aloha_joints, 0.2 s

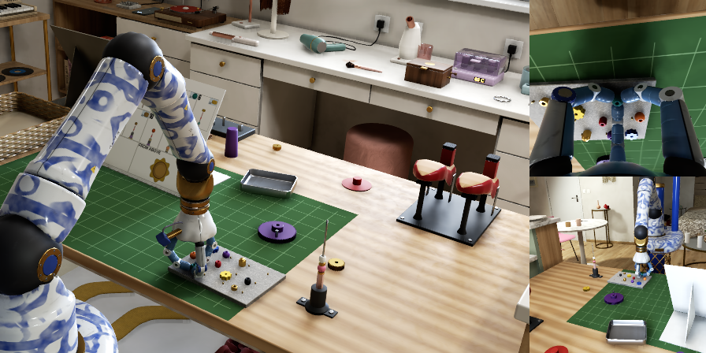R joints 7 46 1 100 -2 33 -45, 537 -55 11, 1 -1 -100, 76 65 0, 12, tips 0 -14 131, 12 7 131, -12 7 131. Torso joints 540. Camera -620 -546 815, 87 26 -42, 32 -95 7
[0.125, 0.797, 0.017, 1.751, -0.030, 0.584, -0.791, 0.08, 0.000, -0.014, 0.131, 0.012, 0.007, 0.131, -0.012, 0.007, 0.131, 0.540]

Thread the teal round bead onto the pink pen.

[0.134, 0.760, 0.020, 1.751, -0.030, 0.621, -0.798, 0.00, 0.000, -0.011, 0.129, 0.007, 0.005, 0.128, -0.006, 0.004, 0.128, 0.541]
